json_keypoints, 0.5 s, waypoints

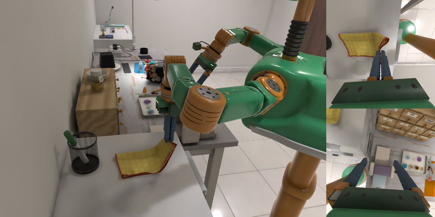R 379 -37 139, 41 31 -86, 75 -65 12, 80. L 286 249 94, 0 0 -100, -65 -76 0, 3. Camera -5 765 523, 46 -74 -49, -84 -55 5
{"right": {"points": [330.0, -74.2, 242.0, 341.2, -4.8, 132.7, 416.0, -70.2, 144.6]}, "left": {"points": [286.2, 249.0, 213.8, 279.1, 240.3, 93.8, 293.6, 257.6, 93.8]}}

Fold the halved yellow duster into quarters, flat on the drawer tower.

{"right": {"points": [330.8, -73.4, 241.7, 341.9, -4.1, 132.3, 416.6, -69.5, 144.2]}, "left": {"points": [305.2, 270.3, 222.4, 298.1, 262.3, 102.4, 312.8, 279.7, 102.5]}}
